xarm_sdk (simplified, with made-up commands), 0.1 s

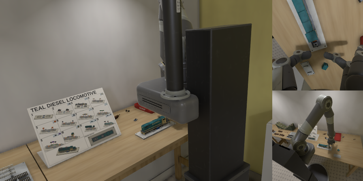R 407 -203 77, 1 1 -100, 95 -31 1, 36, tips 0 -31 158, 30 124 158, 0 29 160, -30 124 157. Base. Camera -531 580 596, 82 -50 -29, -54 -84 -9
arm.set_servo_cartesian([406.9, -202.7, 76.7, 179.6, -0.7, 72.2])
arm.set_gripper_position(202)
arm.move_thumb(0.0, -30.9, 158.1)
arm.move_index(30.3, 123.9, 157.8)
arm.move_middle(0.0, 28.6, 160.3)
arm.move_ring(-30.3, 124.3, 157.3)
base.move(0.0, 0.0, 0.0)

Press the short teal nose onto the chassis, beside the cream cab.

arm.set_servo_cartesian([410.9, -260.1, 68.4, 179.7, -0.2, 63.2])
arm.set_gripper_position(199)
arm.move_thumb(0.0, -30.8, 158.1)
arm.move_index(30.3, 124.6, 157.4)
arm.move_middle(0.0, 28.5, 160.4)
arm.move_ring(-30.3, 124.4, 157.2)
